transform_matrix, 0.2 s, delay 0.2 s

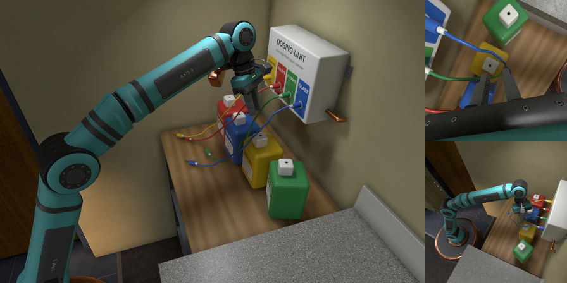R 858 -8 1154, 13 -29 -95, -92 -40 0, 25. Camera 340 -596 1630, 41 67 -61, 84 -53 -2
matrix: 0.378 -0.916 0.133 0.858 -0.868 -0.401 -0.294 -0.008 0.323 -0.004 -0.946 1.154; gripper: 0.025

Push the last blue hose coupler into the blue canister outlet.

matrix: -0.152 -0.988 -0.039 0.810 -0.962 0.157 -0.224 0.030 0.228 0.004 -0.974 1.131
